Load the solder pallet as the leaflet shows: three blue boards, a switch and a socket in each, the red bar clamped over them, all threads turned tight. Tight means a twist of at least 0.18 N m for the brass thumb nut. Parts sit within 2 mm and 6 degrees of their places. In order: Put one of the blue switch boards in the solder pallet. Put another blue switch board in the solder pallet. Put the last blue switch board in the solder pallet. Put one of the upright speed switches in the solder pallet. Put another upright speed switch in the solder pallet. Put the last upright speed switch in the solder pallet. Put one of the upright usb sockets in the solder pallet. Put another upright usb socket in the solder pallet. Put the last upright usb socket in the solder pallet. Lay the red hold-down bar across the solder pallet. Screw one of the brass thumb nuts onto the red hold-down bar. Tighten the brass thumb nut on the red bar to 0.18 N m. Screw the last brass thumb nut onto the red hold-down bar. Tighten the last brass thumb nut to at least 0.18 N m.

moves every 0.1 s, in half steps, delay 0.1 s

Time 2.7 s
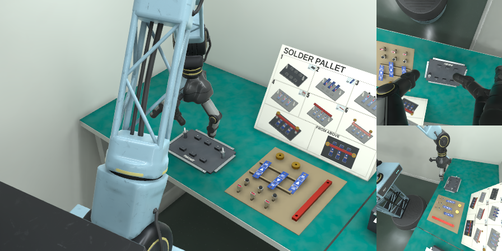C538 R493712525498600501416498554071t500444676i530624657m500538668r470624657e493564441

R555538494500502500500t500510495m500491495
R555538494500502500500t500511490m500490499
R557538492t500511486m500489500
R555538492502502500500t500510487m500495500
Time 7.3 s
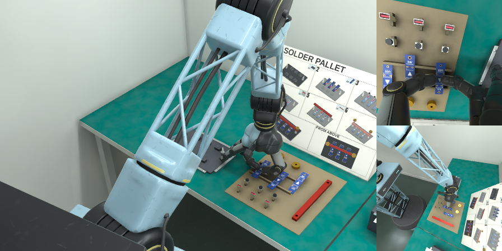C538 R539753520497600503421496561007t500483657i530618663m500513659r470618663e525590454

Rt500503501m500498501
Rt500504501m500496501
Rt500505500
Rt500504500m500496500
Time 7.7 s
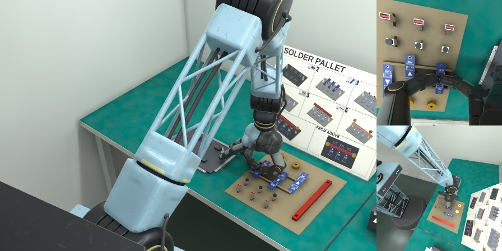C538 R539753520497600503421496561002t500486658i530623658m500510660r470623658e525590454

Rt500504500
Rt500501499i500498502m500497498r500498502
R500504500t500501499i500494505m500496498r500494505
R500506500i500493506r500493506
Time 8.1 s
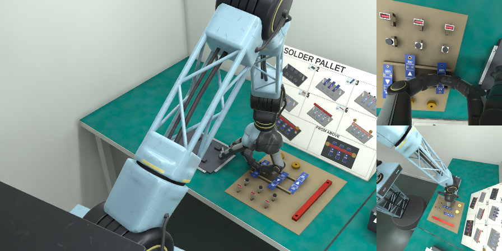C538 R539753520497600503421496561000t500488658i530623658m500508660r470623658e525589454

R500500500i500492506r500492506
Ri500493505r500493506
Ri500494504r500494504
Ri500496503r500495503
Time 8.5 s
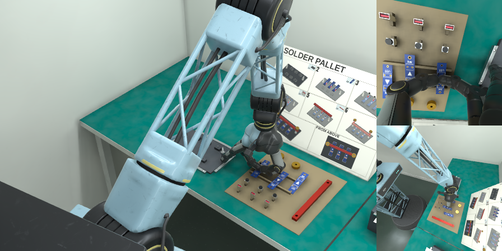C538 R539753520497600503421496561000t500488658i530614665m500508660r470615665e525590454

Rr500499500
Rr500499500
Ri500499501
R500498500t500499500i500501499m500499499r500501499
R500494500t500494500i500507495m500506500r500507495
R498494500t500490501i500512491m500512500r500510493
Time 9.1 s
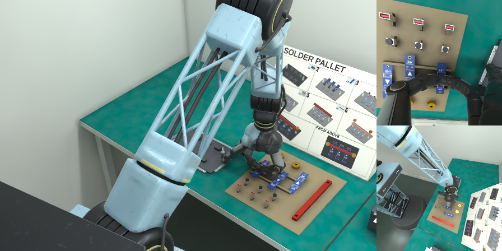C538 R539753520497600503421496561000t500487658i530612667m500508660r470611667e525590454

R496496502t500490500i500512491m500512500r500509494
R496500504r500507495
R496500506r500505496
hold
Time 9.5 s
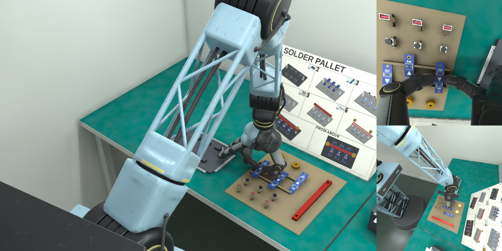C538 R539753521497600503421496561019t500478658i530624657m500520660r470623659e524589454

hold
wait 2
R500504502
R498508502
R498508502
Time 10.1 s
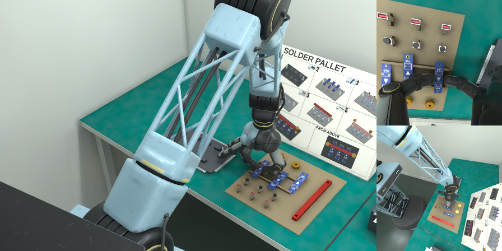C538 R538753521497600503421496561021t500477657i530624658m500521660r470625657e524590455

R500504500
hold
hold
hold
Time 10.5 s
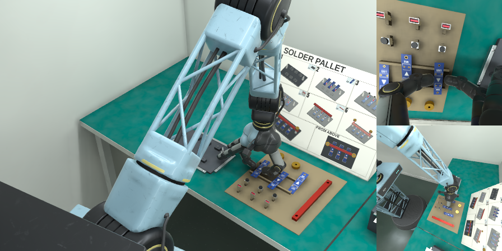C538 R538754521497600503421496561021t500477657i530624658m500521660r470625657e524590455

Rt500505500m500497500
Rt500506500m500495500
hold
Rt500504500m500495500
Rt500503500m500495500
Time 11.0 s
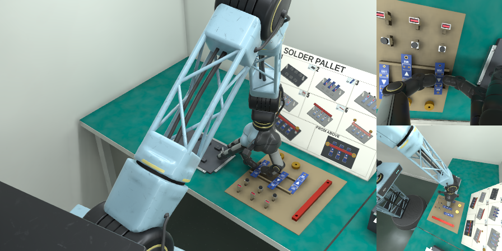C538 R538754521497600503421496561012t500482658i530624658m500517660r470625657e524590455

Rt500499500i500499500m500498499r500498501
Rt500499499i500497503m500498498r500495504
R500502500500500502500t500501499i500496504m500496498r500493506
Rt500502499i500497502r500494505
R500500500i500497502m500497499r500493506
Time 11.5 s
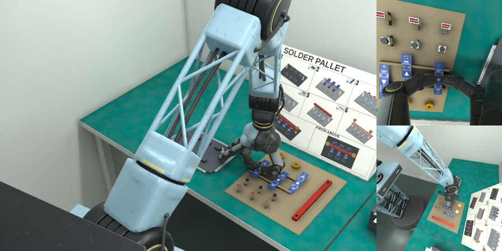C538 R538754521496600503421495561011t500482657i530619662m500515660r470619662e525590455

Rr500494504
Ri500502498
R500498500
R500494500r500498501
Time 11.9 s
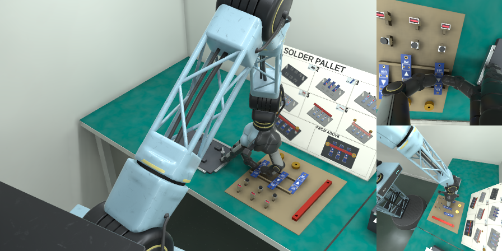C538 R538754521496600503421495561010t500482657i530612667m500515660r470612667e525590455

R500484500
R498474502
R487452509500502500500
R468434522
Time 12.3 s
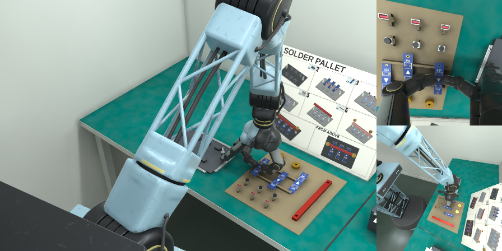C538 R538750521496600503421495561010t500482658i530611668m500515660r470611667e523587453

R437438541500504498500
R409462559498504498500
R392486570498504500500
R390494576498506500500
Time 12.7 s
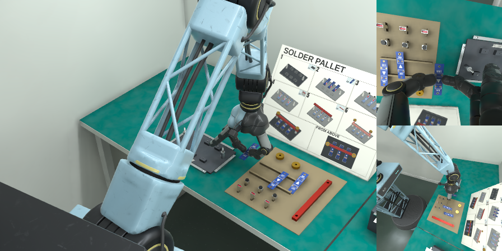C538 R527740528497600503422496562010t500482658i530611668m500515660r470611667e515582454

R388498573498506500500
R386500575498506498500
R386504573500504498500
R390506572500506498500
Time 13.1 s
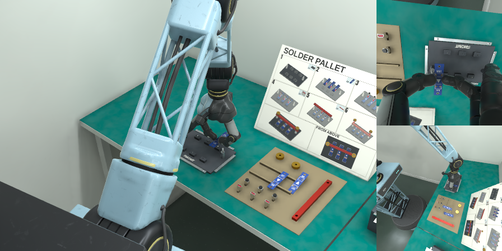C538 R501740545498600501425498566010t500482658i530611668m500515660r470611667e498586468

R407524561
R430546545500504500500
R462548525
R485536509
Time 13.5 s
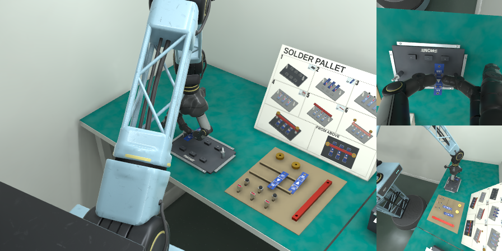C538 R484746556498600501427498568010t500482658i530611668m500515660r470611667e489593477

R498518500
hold
hold
hold
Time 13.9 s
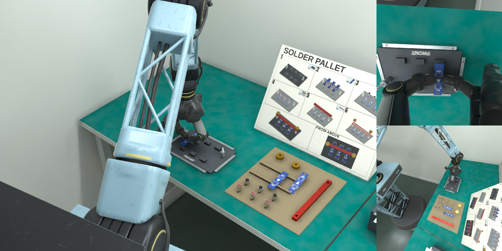C538 R483749557498600501427498568010t500482658i530611668m500515660r470611667e489595478

hold
hold
R498502498
R496504494
R494506494
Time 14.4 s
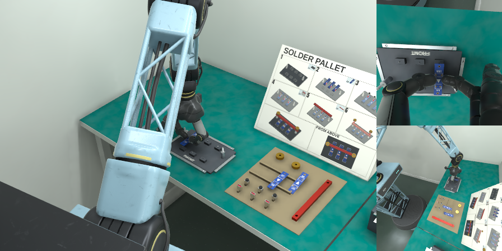C538 R483749557498600501427498568010t500482658i530611668m500515660r470611667e489595478

R498504496
R500504500
R502506502
R500508502
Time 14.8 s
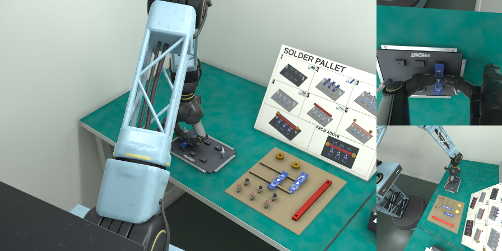C538 R483750556498600501427498568010t500482658i530611668m500515660r470611667e489595479

R500510500
R500508498
hold
hold
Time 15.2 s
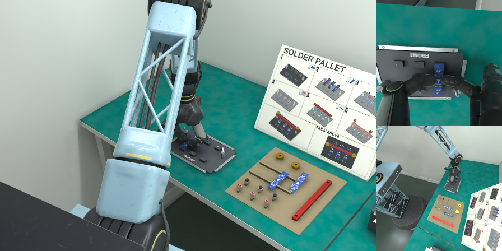C538 R483752556498600501427498568010t500482658i530611668m500515660r470611667e489596479

R500500500
hold
Rt500501500i500505496
Ri500502499m500499500
Rt500499500i500501500m500501500
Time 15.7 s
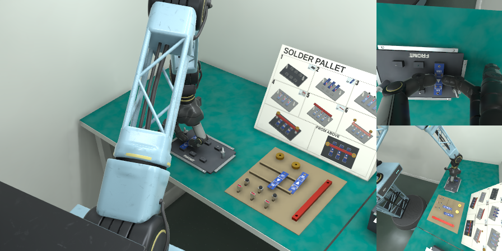C538 R483752556498600501427498568010t500482658i530611668m500515660r470611667e489596480

hold
Rt500498500m500502500
Rt500498500
Rt500496500m500503500
Rt500495500i500504497m500505500r500504497
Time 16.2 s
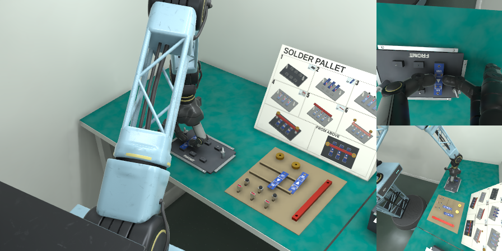C538 R483752556498600501427498568013t500480658i530611668m500516660r470611667e489596480

R500498500t500497500i500508494r500509494
Rt500498500i500510492r500510493
Ri500509492r500509493
Ri500505496
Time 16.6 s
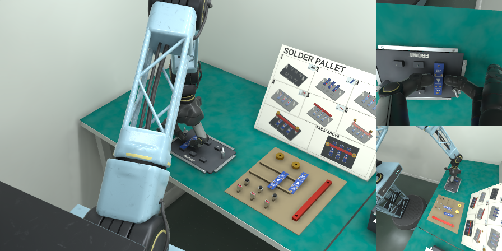C538 R483752556498600501427498568021t500477658i530616664m500521660r470618662e489596480

Ri500505496r500504497
hold
Ri500505495r500501499
hold
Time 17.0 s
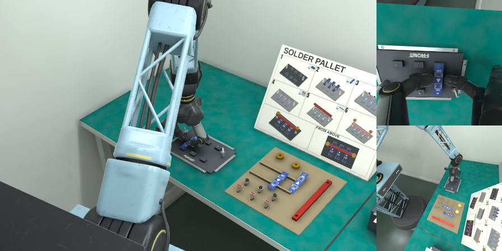C538 R483752556498600501427498568022t500476658i530621660m500521660r470625657e489596480

Ri500503497
Ri500503497
R500494500t500501500i500505496m500499500
R500482500
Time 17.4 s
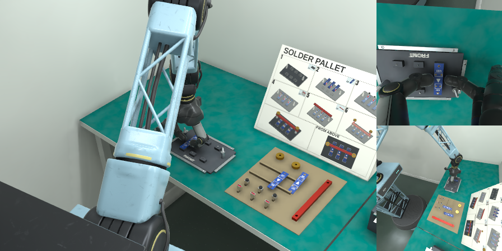C538 R483752556498600501427498568022t500476658i530620661m500521660r470624657e489596479

R510464495500498498500
R529444484
R557440468502500498500
R590460449506502498500
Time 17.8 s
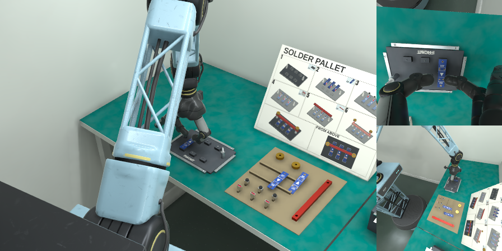C538 R486744554499600502426498568020t500477657i530623658m500520660r470624657e489592476

R611484437506502496500
R622496431506500496500
R624498431506500496500
R624500429506500496500
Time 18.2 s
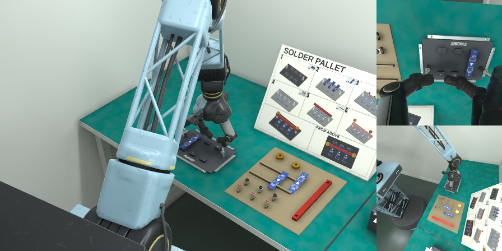C538 R511740541502600507427496568020t500477657i530623658m500520660r470624657e502583462

R624500429506500494500
R622500431508500495500
R624500429508500495500
R626500430506500496500
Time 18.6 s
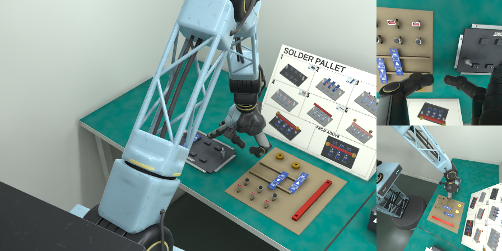C538 R536741527505599513426495568020t500477657i530623658m500520660r470624657e514580451

R624500431506500496500
R622502431506500494500
R611512437508500495500
R590534447
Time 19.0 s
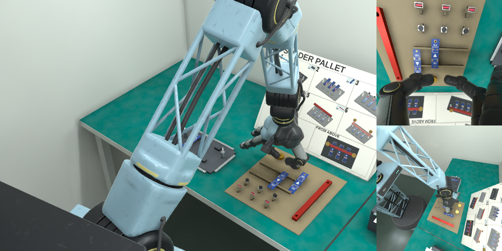C538 R558741515507598517426494567020t500477657i530623658m500520660r470624657e524580442

R563548465504500498500
R531546482
R510528495
R500514498
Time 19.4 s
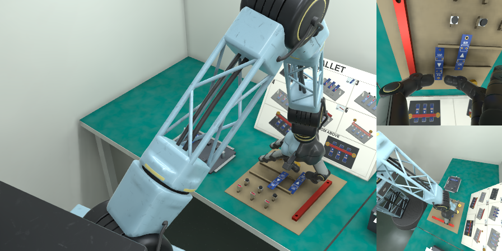C538 R569749509508598519426493567020t500477657i530623658m500520660r470624657e535585438

hold
hold
hold
R498500502
R498504502500500498500
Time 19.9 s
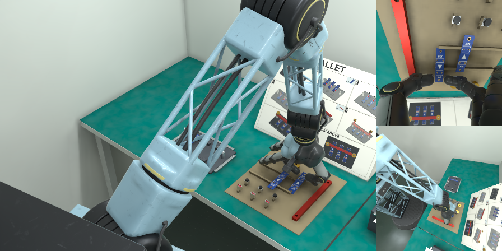C538 R569750509508598519426493567020t500477657i530623658m500520660r470624657e535586439

R498506502
R498510502
R500512500
R500514500
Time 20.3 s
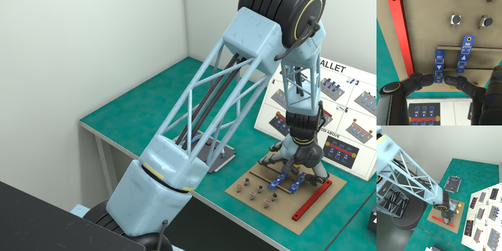C538 R569751509509598519426494567020t500477657i530623658m500520660r470624657e534586440

R500510500
hold
hold
hold
